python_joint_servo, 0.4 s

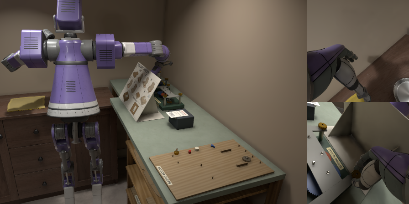R joints 109 79 -122 64 123 -99 -150, 280 -533 109, 0 0 -100, -63 78 0, 21, tips 15 29 123, 24 66 125, 6 65 125, -10 40 65. L joints 68 42 -40 117 44 -99 47, 496 175 245, 0 0 -100, -100 0 0, 96, tips 15 12 123, 21 -106 124, 4 -106 125, -13 -107 122. Torso joints 514. Base. Camera -1440 -176 725, 90 -19 -39, -19 -98 4
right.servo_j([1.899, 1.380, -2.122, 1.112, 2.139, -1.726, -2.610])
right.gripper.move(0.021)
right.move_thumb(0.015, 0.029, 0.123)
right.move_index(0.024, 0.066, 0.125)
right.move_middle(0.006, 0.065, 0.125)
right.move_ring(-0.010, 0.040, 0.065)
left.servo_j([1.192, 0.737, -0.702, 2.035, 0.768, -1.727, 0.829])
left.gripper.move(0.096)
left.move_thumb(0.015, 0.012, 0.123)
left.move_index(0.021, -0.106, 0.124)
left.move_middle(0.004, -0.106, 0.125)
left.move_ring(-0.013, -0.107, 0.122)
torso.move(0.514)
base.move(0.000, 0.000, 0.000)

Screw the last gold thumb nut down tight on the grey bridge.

right.servo_j([1.862, 1.562, -2.038, 1.182, 2.327, -1.488, -2.095])
right.gripper.move(0.003)
right.move_thumb(0.016, 0.041, 0.121)
right.move_index(0.023, 0.058, 0.123)
right.move_middle(0.006, 0.059, 0.123)
right.move_ring(-0.010, 0.040, 0.060)
